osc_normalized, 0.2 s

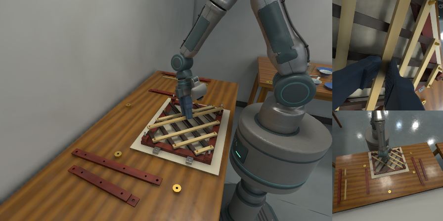R 392 -89 77, -15 36 -92, -35 85 39, 13. Base. Camera 522 604 576, -3 -83 -56, -100 2 2

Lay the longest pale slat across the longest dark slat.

[0.003, 0.000, -0.022, 0.000, 0.000, 0.000, 0.81, 0.000, 0.000, 0.000]
